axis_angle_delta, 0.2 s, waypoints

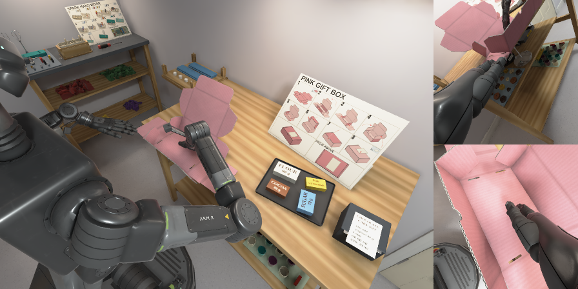R 389 -32 849, -42 10 -90, 80 51 -32, 30, tips 55 104 74, 26 143 97, 4 154 101, -18 145 97, -40 122 85. L 315 332 823, 15 -20 -97, -62 75 -25, 29, tips 56 -104 74, 26 -143 97, 4 -153 102, -18 -145 98, -40 -123 85. Base. Camera 12 -473 1530, 56 41 -72, 58 -81 0

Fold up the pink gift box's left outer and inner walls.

right position: -1.0 -0.5 -1.8; rotation: -0.39 0.92 -0.01 8.0; gripper: 1.4; thumb: 0.0 0.0 0.0; middle: -0.7 -2.5 2.0; ring: -0.2 -1.0 1.0; little: 0.0 0.0 0.0
left position: 0.0 0.3 -2.8; rotation: 0.16 -0.96 -0.21 9.3; gripper: 2.9; thumb: 0.0 0.0 0.0; index: 0.1 -0.1 -0.1; middle: 0.0 0.0 0.0; little: 0.0 0.1 0.0
